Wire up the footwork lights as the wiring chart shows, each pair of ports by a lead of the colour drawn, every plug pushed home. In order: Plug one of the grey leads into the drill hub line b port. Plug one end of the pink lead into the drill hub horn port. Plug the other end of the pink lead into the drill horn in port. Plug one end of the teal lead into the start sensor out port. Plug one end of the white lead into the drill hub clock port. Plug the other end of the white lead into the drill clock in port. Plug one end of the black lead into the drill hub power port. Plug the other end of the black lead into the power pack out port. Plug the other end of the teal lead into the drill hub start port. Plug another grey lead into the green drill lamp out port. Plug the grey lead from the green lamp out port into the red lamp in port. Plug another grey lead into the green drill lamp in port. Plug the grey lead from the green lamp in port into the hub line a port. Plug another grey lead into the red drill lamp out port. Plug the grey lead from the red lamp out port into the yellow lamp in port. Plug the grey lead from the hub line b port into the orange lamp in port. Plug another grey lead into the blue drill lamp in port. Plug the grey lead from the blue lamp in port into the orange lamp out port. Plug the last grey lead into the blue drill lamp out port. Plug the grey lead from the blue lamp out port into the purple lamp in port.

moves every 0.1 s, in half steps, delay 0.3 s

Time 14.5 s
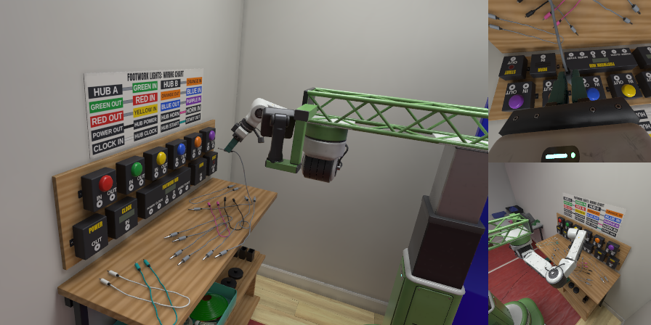C519 R493604598446583512478500402014e604577601

R506364510511524528500
R498372508511524528500
R497384505512522526500
R497402505511518523500
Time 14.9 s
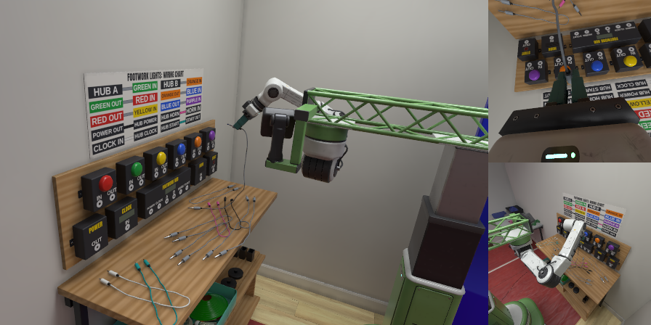C519 R500577601438575522467500406014e611566596

R500416504511516519500
R500424504510514516500
R501424503510514516500
R500424504510514516500
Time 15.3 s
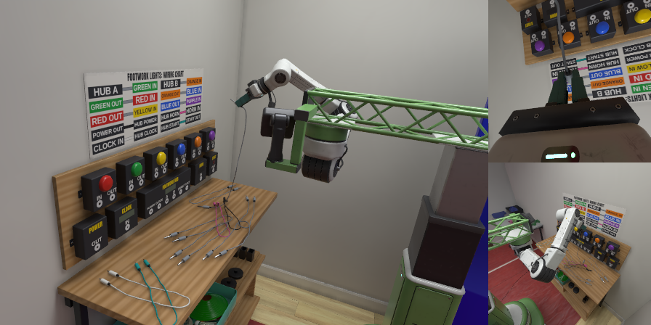C519 R500555603431562536454500411014e613555592

R498424504510514516500
R500418504512514517500e486472493
R501412503514516518500e470486508
R502404505515518519500e460484509
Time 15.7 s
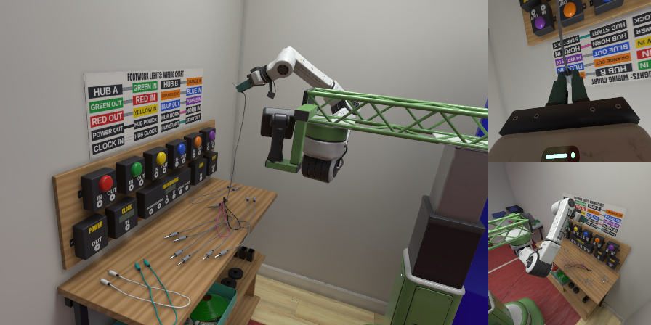C519 R500539604428551548445500417014e613547588

R502402505516520517500e454480507
R503418504514516513500e463480502
R502444501509510509500e475488501
R502470501506506505500e486494502
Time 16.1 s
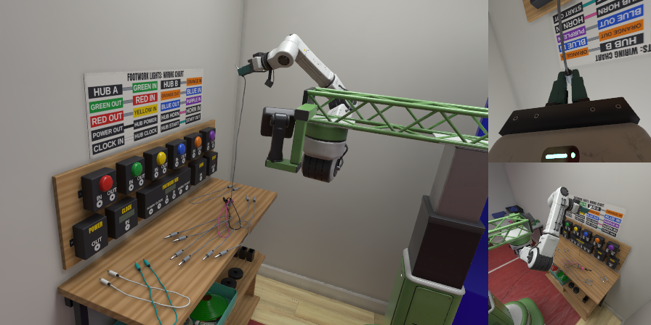C519 R500519605429536561435500424014e608543588

hold
hold
hold
hold
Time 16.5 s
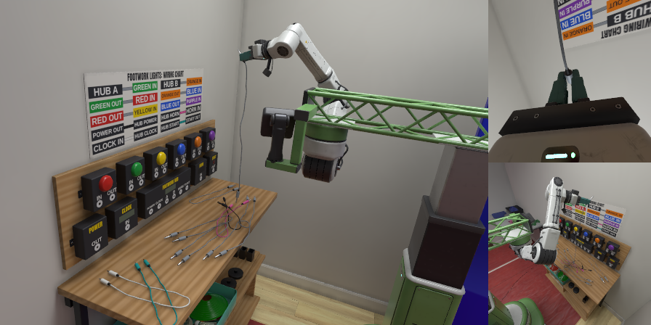C519 R500506605432526569429500430014e602540588

hold
R500502500
hold
hold
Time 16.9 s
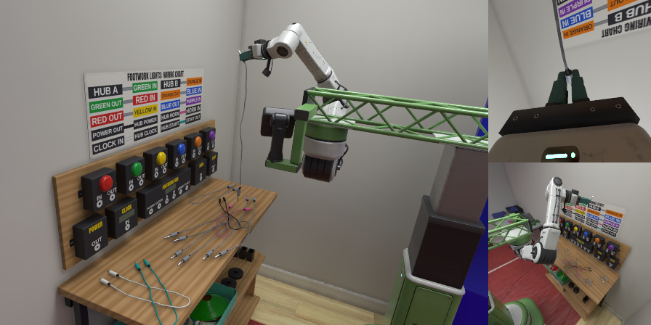C519 R500506605433526569428500430014e602540589

hold
hold
hold
hold
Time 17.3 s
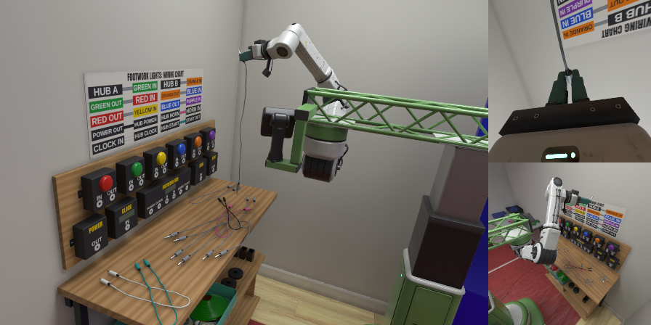C519 R500507605433526569428500430014e602540589

hold
hold
hold
hold
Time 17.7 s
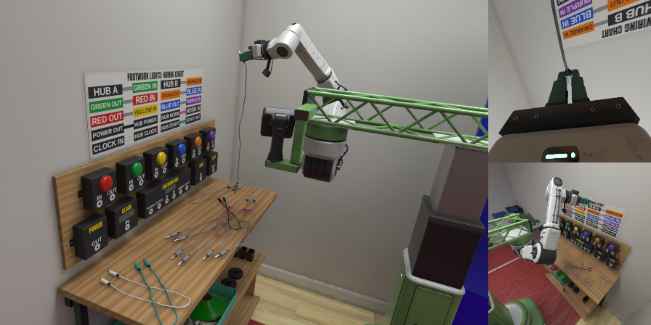C519 R500507605433526569428500430014e602540589

hold
hold
hold
hold
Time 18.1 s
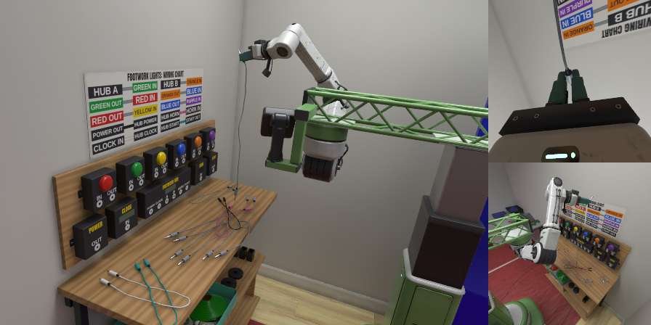C519 R500507605433526569428500430014e602540589

hold
hold
hold
hold
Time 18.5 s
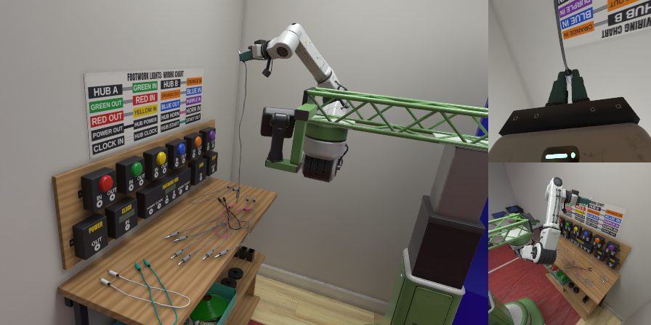C519 R500507605433526569428500430014e602540589

hold
hold
hold
hold
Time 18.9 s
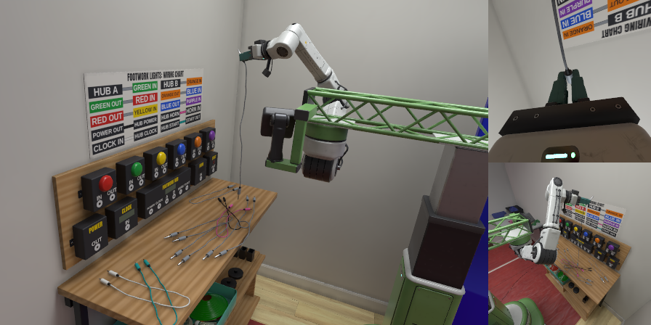C519 R500507605433526569428500430014e602540589

hold
hold
hold
hold
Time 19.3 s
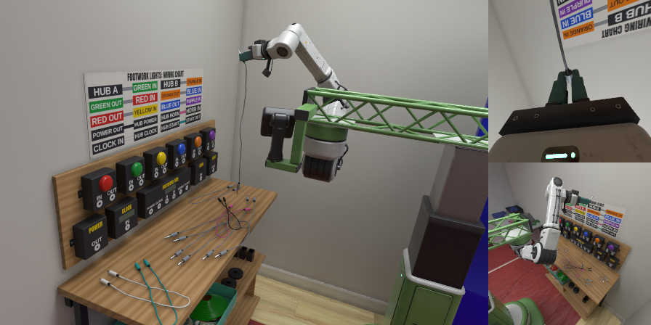C519 R500507605433526569428500430014e602540589

hold
hold
hold
hold
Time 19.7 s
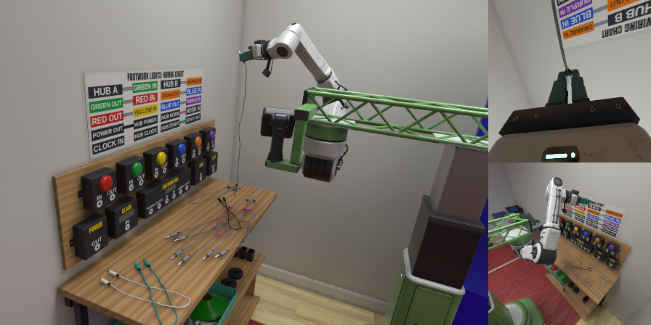C519 R500507605433526569428500430014e602540589

hold
hold
hold
hold
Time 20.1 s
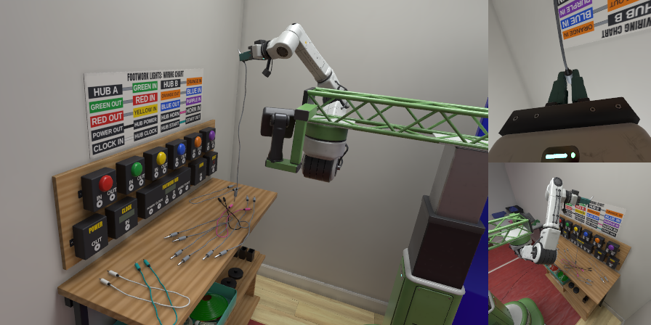C519 R500507605433526569428500430014e602540589

hold
hold
hold
hold
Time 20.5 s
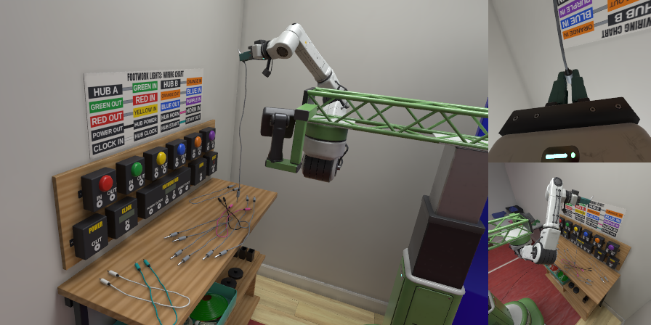C519 R500507605433526569428500430014e602540589

hold
hold
hold
hold
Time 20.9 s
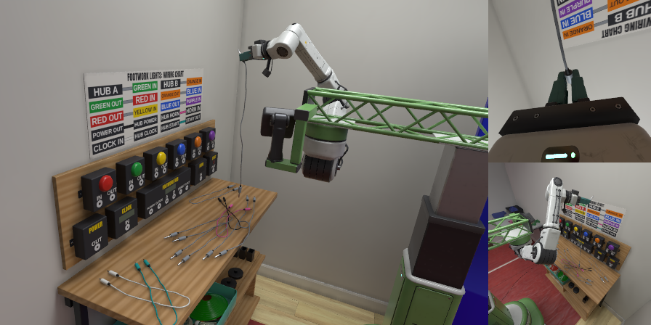C519 R500507605433526569428500430014e602540589

hold
hold
hold
hold
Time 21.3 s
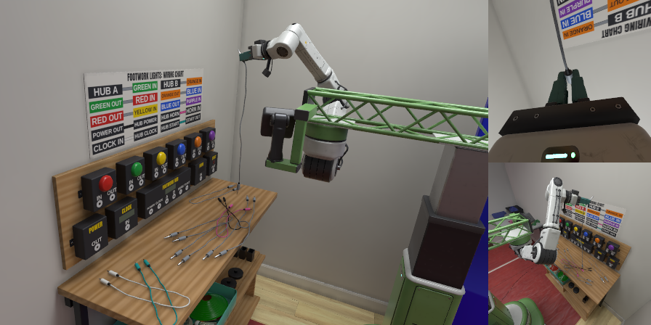C519 R500507605433526569428500430014e602540589

hold
hold
hold
hold
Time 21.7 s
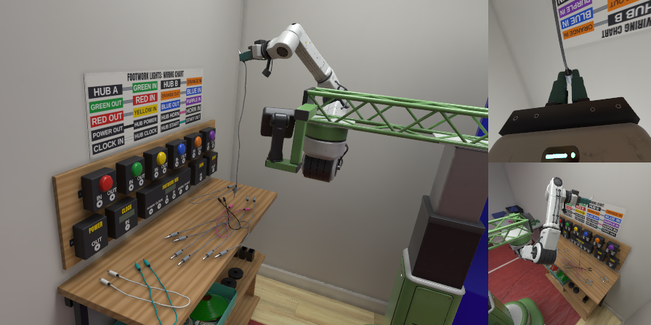C519 R500507605433526569428500430014e602540589

hold
hold
hold
hold
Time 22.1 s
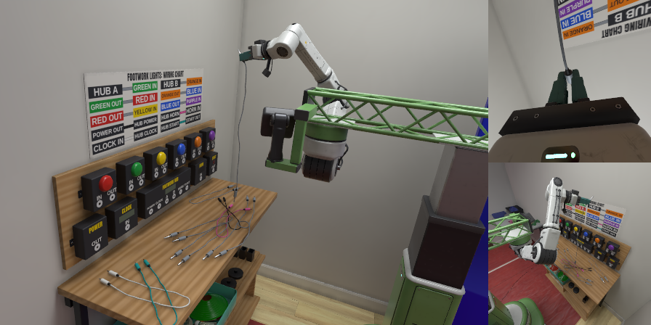C519 R500507605433526569428500430014e602540589

hold
hold
hold
hold
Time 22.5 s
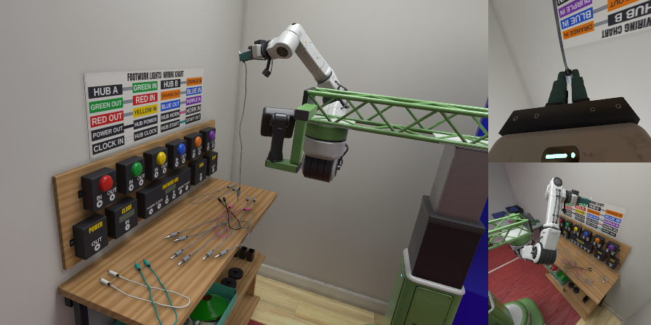C519 R500507605433526569428500430014e602540589

hold
hold
hold
hold
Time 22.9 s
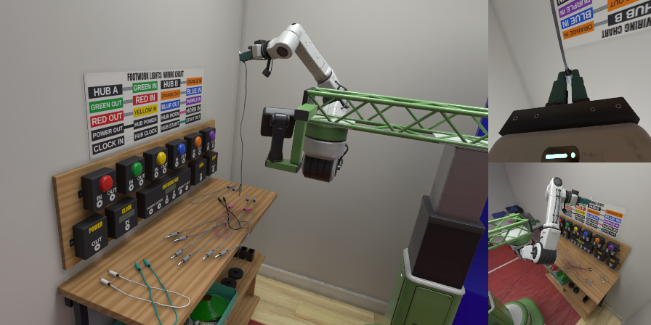C519 R500507605433526569428500430014e602540589

hold
hold
hold
hold
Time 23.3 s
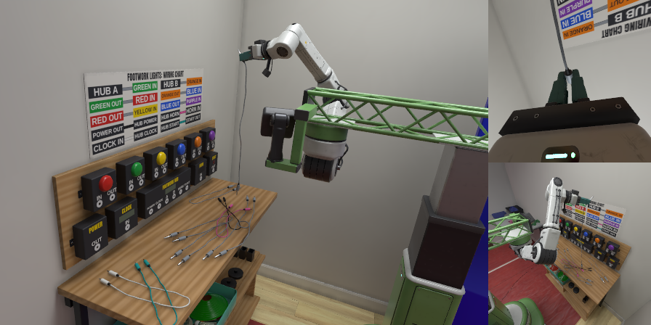C519 R500507605433526569428500430014e602540589

hold
hold
hold
hold
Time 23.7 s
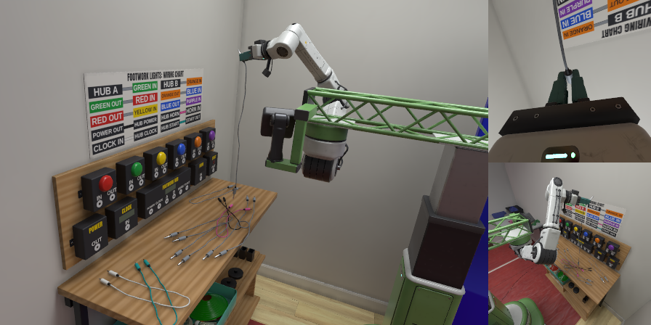C519 R500507605433526569428500430014e602540589

hold
hold
hold
hold
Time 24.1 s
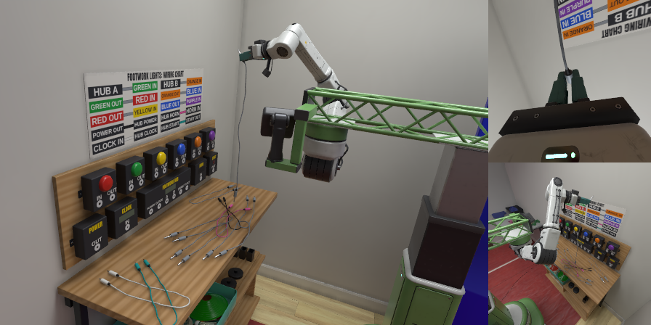C519 R500507605433526569428500430014e602540589

hold
hold
hold
hold
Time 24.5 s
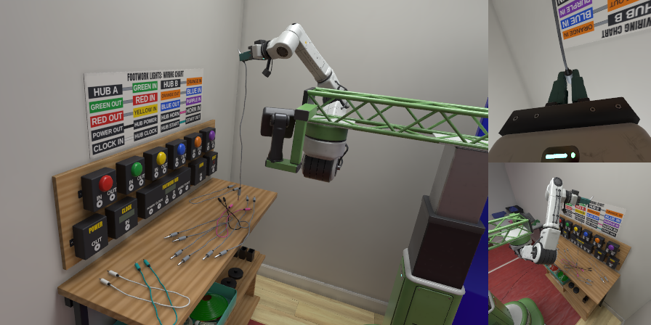C519 R500507605433526569428500430014e602540589

hold
hold
hold
hold
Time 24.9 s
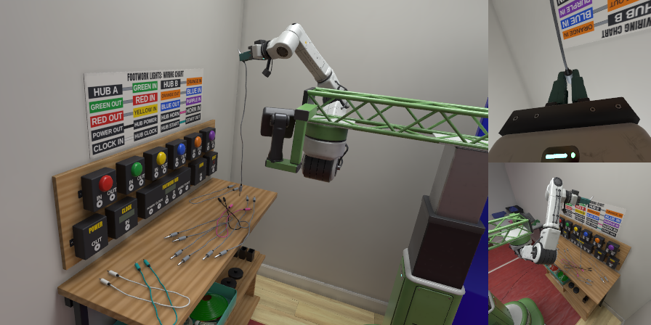C519 R500507605433526569428500430014e602540589

hold
hold
hold
hold
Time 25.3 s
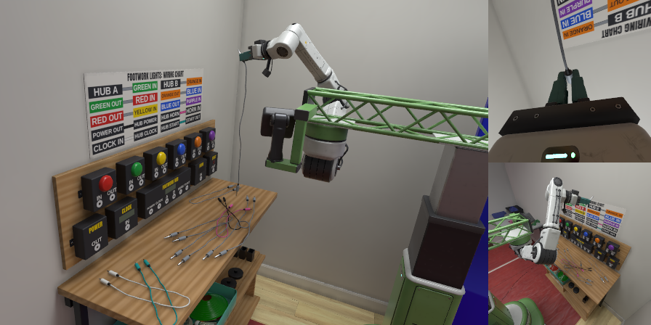C519 R500507605433526569428500430014e602540589

R493500477500496500500
R484502446500488500500
R470504401500480500500e460502514
R460506367500472500500e439498515
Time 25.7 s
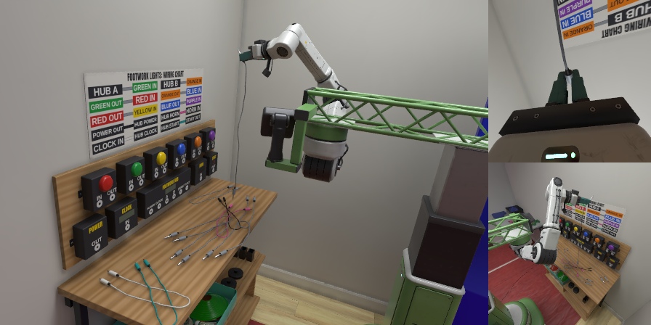C519 R500507605433526569428500430014e602540589

R451508343500468500500e429486508
R452508332500466500500e411482506
R450508332500466500500e406474497
R452510337500466500500e399472489
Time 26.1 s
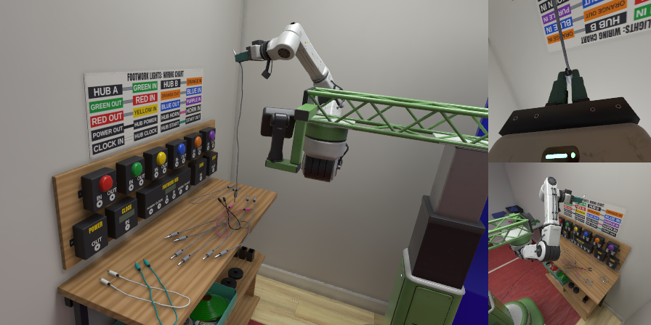C519 R494508587424526560438500421014e595539590

R457508341500466500500e383478484
R456508348498468499500e349494481
R457508350500468500500e339502466
R460508349500468500500e345502449
